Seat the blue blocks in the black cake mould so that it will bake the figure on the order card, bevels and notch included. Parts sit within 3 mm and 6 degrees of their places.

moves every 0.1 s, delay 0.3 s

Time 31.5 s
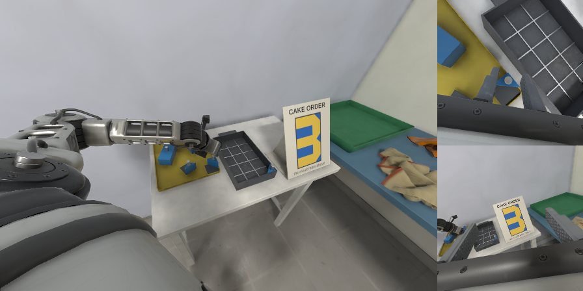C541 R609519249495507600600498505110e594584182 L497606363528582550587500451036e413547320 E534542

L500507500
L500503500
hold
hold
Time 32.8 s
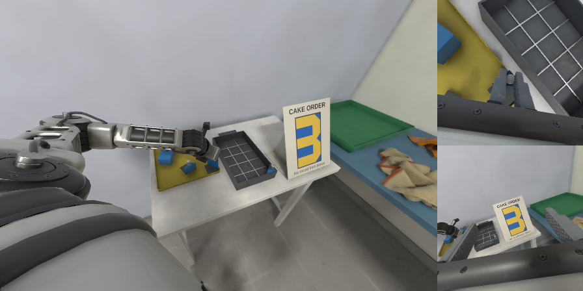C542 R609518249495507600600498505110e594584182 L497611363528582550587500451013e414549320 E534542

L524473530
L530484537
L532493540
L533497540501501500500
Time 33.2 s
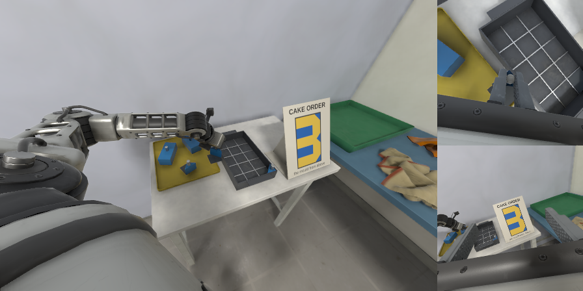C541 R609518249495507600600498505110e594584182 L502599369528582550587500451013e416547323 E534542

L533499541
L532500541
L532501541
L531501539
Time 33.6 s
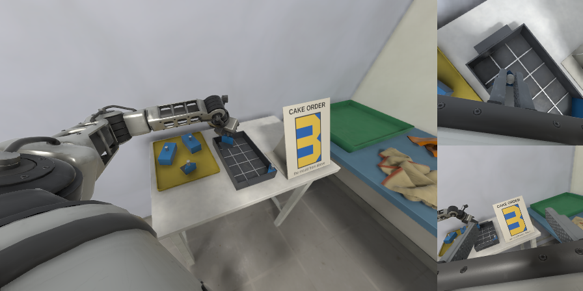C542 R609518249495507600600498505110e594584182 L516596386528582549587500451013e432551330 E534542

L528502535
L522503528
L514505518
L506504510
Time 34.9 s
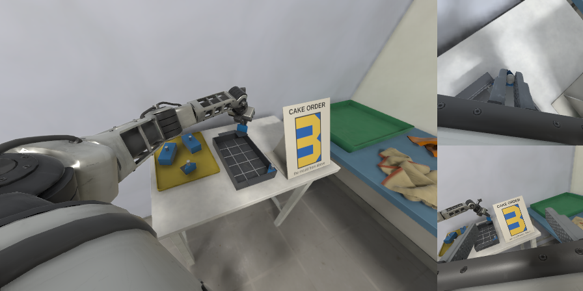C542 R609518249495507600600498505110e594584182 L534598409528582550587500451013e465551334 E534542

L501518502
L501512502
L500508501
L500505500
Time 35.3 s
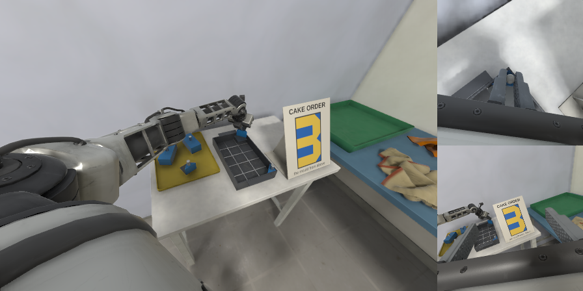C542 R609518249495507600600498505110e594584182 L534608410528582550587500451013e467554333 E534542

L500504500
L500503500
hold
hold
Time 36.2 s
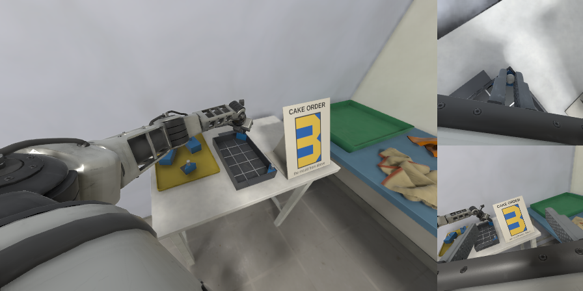C541 R609518249495507600600498505110e594584182 L534612410528582549587500451015e470556332 E534542

L500487500
L491479498500502500500
L477472495500504500500
L460475492500505500500
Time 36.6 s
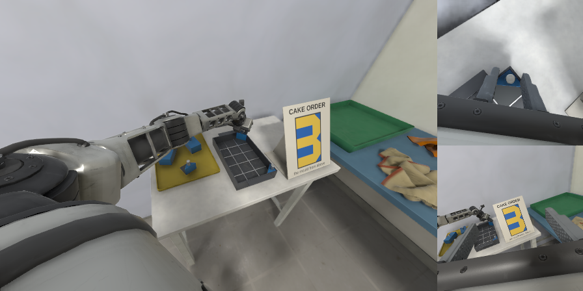C541 R609518249495507600600498505110e594584182 L534613410528582549587500451036e470556332 E534542

L451484489500507500500
L446494487500508500500e438493494
L445498487500508500500
L444500487499508500500
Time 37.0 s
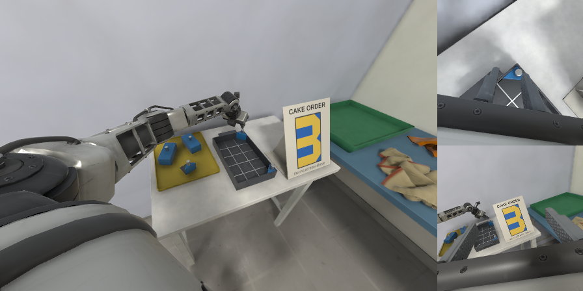C542 R609518249495507600600498506110e594584182 L526602408531582548585500447036e455553334 E534542

L444500487499508500500
L444500488500508500500
L445501488500508500500
L448503488499508500500
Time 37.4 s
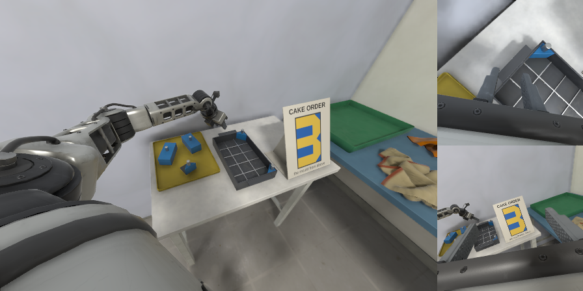C541 R609518249495507600600498506110e594584182 L503600403536582544578500437036e430550330 E534542

L451505489499508500500
L461507491500506501500
L476509495500503501500
L489508497
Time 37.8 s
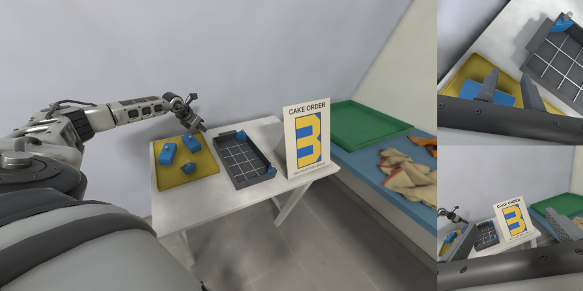C541 R609518249495507600600498506110e594584182 L480601398541582540570500429036e412543321 E534542

hold
L499501500500501500500
hold
hold
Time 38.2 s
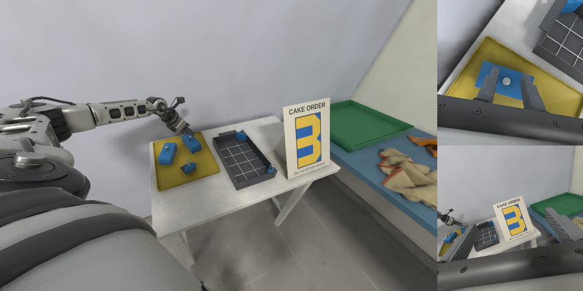C542 R609518249495507600600498505110e594584182 L468604395542583537566500425036e406540317 E534542

hold
L500508500
L500516500
L500519499
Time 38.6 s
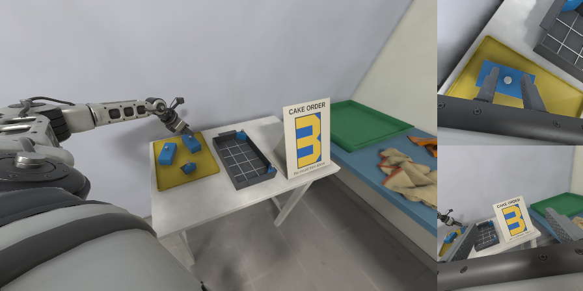C542 R609518249495507600600498505110e594584182 L468604395543583537565500424036e406540316 E534542

L500516500
L500511500
L500507500
hold
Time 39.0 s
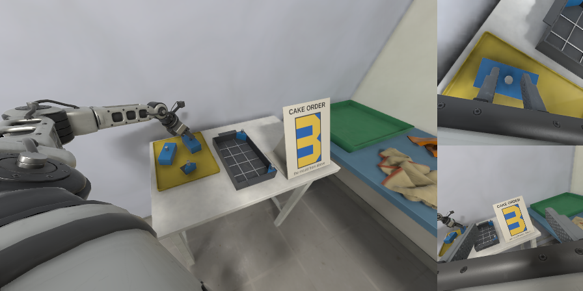C542 R609518249495507600600498505110e594584182 L468609395543583537565500424036e407542317 E534542

hold
L500500500500499500464
hold
L500500500500500500500
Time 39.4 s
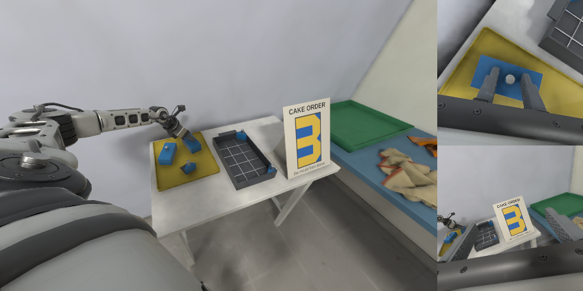C542 R609518249495507600600498505110e594584182 L468612395543583537565500424036e408543317 E534542

hold
L500499500
L500492500
L501483500500499500500
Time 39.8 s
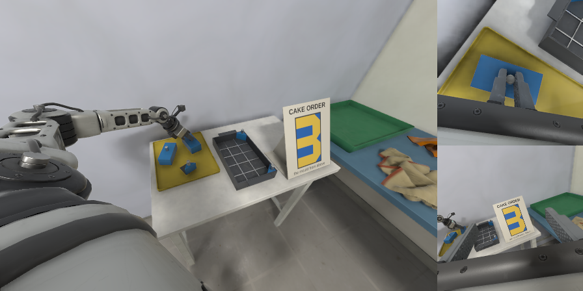C542 R609518249495507600600498505110e594584182 L468613395542583537566500425014e408543317 E534542

L505470500500496500500
L511462498500492500500
L518468496500487500500
L522480495500483500500
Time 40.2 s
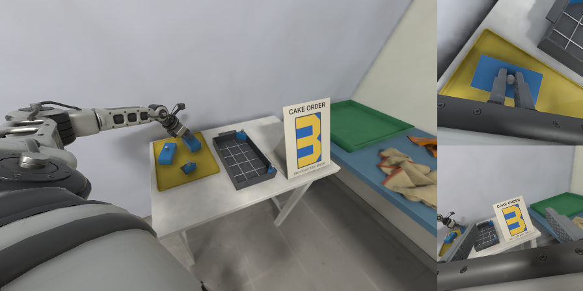C542 R609518249495507600600498505110e594584182 L468609395542583537566500425014e407542317 E534542

L524491495500482500500
L524496496500481499500
L525499496500481499500
L525499495500481500500
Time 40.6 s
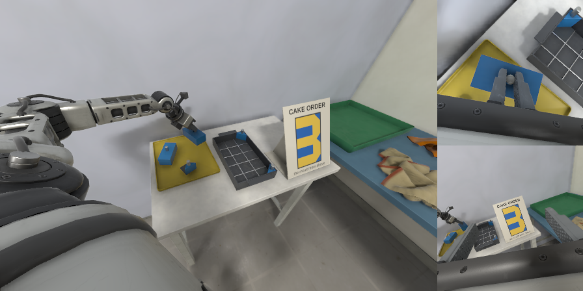C541 R609518249495507600600498505110e594584182 L474597393535583544578501437014e407539317 E534542

L524500495500481500500
L523500495500481500500
L524500495500482499500
L524500495500482500500e531511513
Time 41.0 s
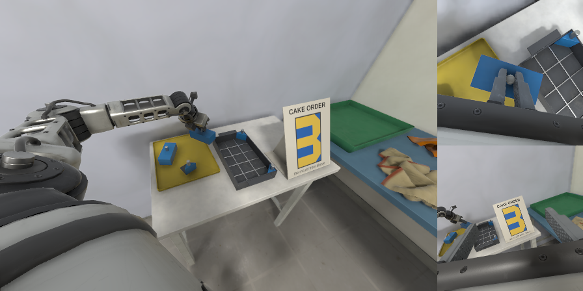C542 R609518249495507600600498505110e594584182 L485596391522583552592500461014e414545322 E534542

L523500495500481500500
L524499495500481500500
L524500494500482500500
L524500494500482500500
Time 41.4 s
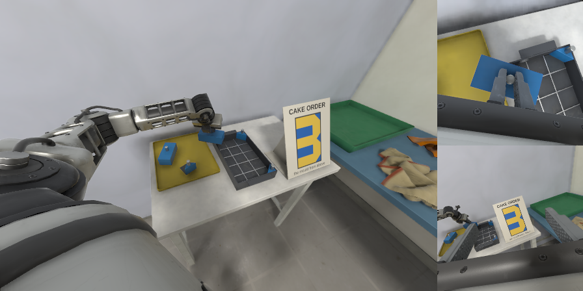C542 R609518249495507600600498505110e594584182 L495596389507583556599500487014e426551327 E534542

L523500494500481500500
L523500494500482500500e540500506
L522502494501484500500e537494506
L519503495501486500500e532493504
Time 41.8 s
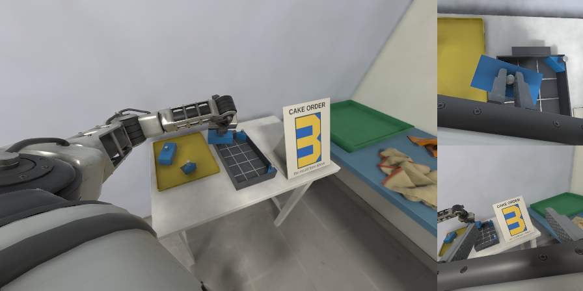C542 R609519249495507600600498505110e594584182 L505596387491583556599500515014e442555331 E534542

L514504496500489500500e524495502
L508504498500493500500e515497501
hold
hold
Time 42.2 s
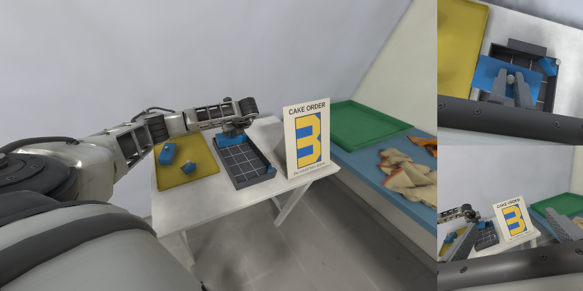C542 R609519249495507600600498505110e594584182 L514597385478582553592500539014e458554333 E534542

L500500500
hold
L500501500
L500507500499500500500e499498500
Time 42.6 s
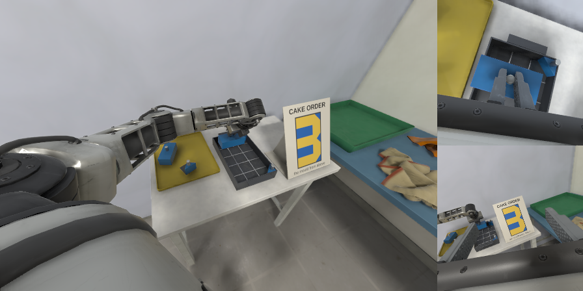C542 R609518249495507600600498505110e594584182 L516598384475582551590500544014e462553334 E534542

L500515500499500499500e500497501
L499522500e500503499
L499525500e501506498
L499521499e501508497
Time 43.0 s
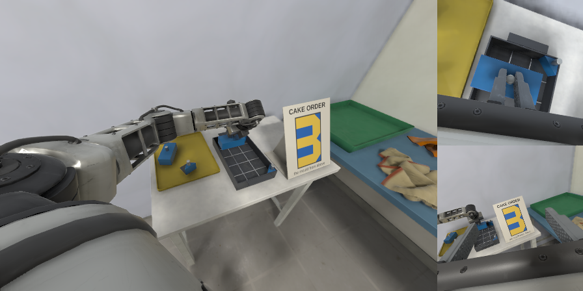C542 R609519249495507600600498505110e594584182 L516600384475583550590500544014e462553334 E534542

L498514499
L499509499
L499506500
L500505500
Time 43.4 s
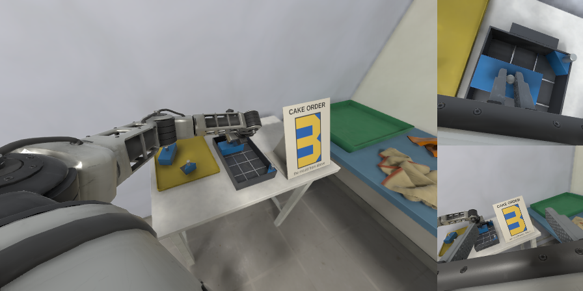C542 R609519249495507600600498505110e594584182 L516610384475583550590500544014e462555333 E534542

L500504500
hold
hold
L500501500500500500522
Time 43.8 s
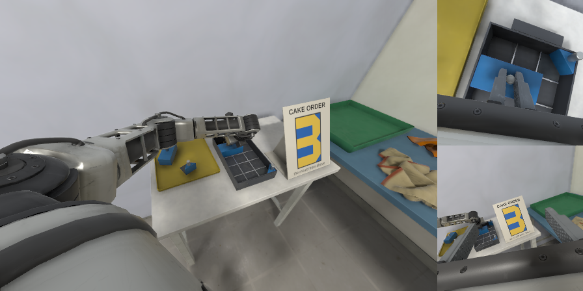C542 R609519249495507600600498505110e594584182 L515612384475583550590500544014e462557332 E534542

hold
hold
hold
L500496500
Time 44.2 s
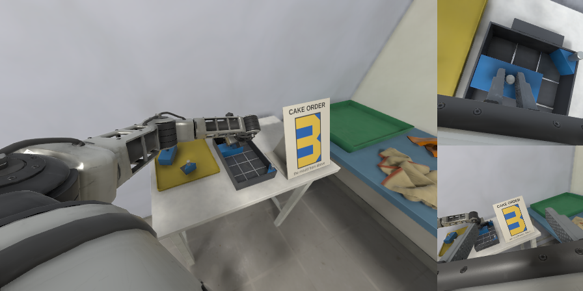C541 R609519249495507600600498505110e594584182 L515613384475583551590500544033e462557332 E534542

L500489500
L493480499500501500500
L479473498499502500500
L465474497499503500500
L454483496499504500500
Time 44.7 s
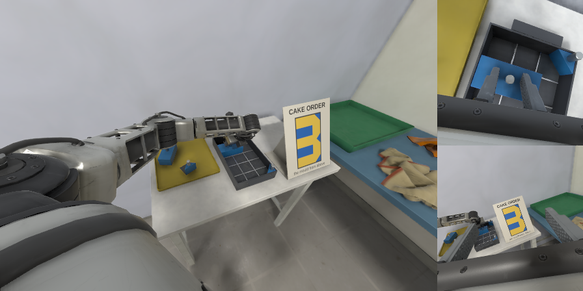C542 R609519249495507600600498505110e594584182 L515611384475583551590500544036e462556332 E534542

L449492495499505500500
L447498494499506500500
L447500494499506500500
L447500494499505500500
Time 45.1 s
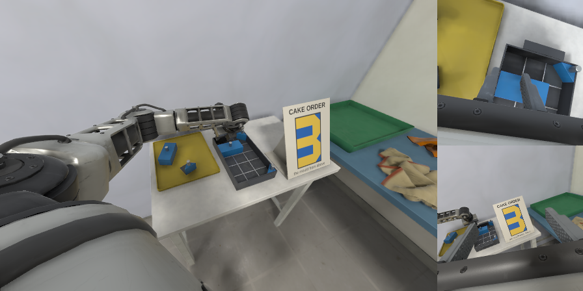C541 R609519249495507600600498506110e594584182 L505602383477583551591500541036e446552333 E534542

L447500495499505500500
L448500495499505500500
L447501495499505500500
L447501494500505499500
